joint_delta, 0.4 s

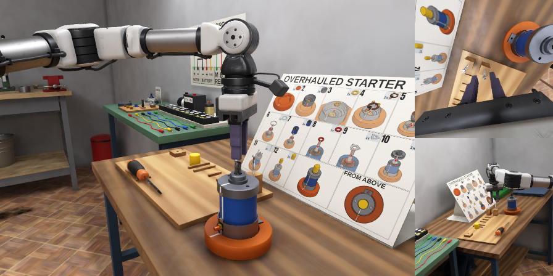R joints -20 99 90 94 81 88 0, 721 -249 119, 0 -1 -100, -96 -29 0, 26. Torso joints 607. Camera 241 -568 298, 74 63 -25, 64 -77 -2

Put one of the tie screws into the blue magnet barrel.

R503493509501509494498500
